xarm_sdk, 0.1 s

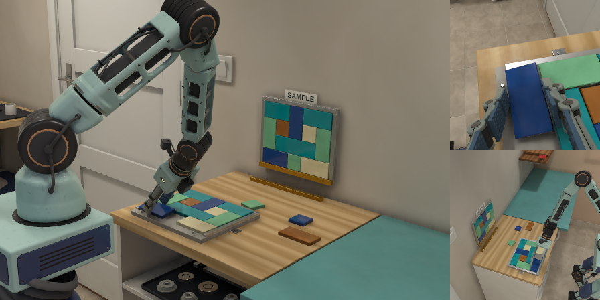R 455 167 44, 14 65 -75, 98 -2 17, 48. Base. Camera -573 -982 640, 72 63 -28, 66 -75 2
arm.set_servo_cartesian([455.1, 166.6, 43.9, 166.9, -40.0, 97.6])
arm.set_gripper_position(296)
base.move(0.0, 0.0, 0.0)

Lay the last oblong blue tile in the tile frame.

arm.set_servo_cartesian([455.4, 167.3, 43.6, 166.8, -40.0, 97.6])
arm.set_gripper_position(238)
base.move(0.0, 0.1, 0.0)
